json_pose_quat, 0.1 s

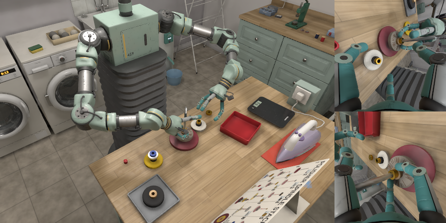R 502 5 86, 6 74 -67, -27 -64 -72, 84, tips 0 -93 142, 18 11 147, -31 18 147. L 496 138 124, 7 -77 -64, 19 -62 76, 110, tips 0 63 147, 54 -32 147, -55 -32 147. Base. Camera 1085 -547 941, -59 44 -68, 60 80 0
{"right": {"position": [0.502, 0.005, 0.086], "rotation": [0.404, -0.904, 0.135, 0.027], "gripper": 0.084, "thumb": [0.000, -0.093, 0.142], "index": [0.018, 0.011, 0.147], "middle": [-0.031, 0.018, 0.147]}, "left": {"position": [0.496, 0.138, 0.124], "rotation": [0.425, 0.899, 0.102, -0.007], "gripper": 0.110, "thumb": [0.000, 0.063, 0.147], "index": [0.054, -0.032, 0.147], "middle": [-0.055, -0.032, 0.147]}, "base": [0.000, 0.000, 0.000]}

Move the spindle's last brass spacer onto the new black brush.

{"right": {"gripper": 0.080, "index": [0.015, 0.009, 0.147], "middle": [-0.028, 0.016, 0.147]}}
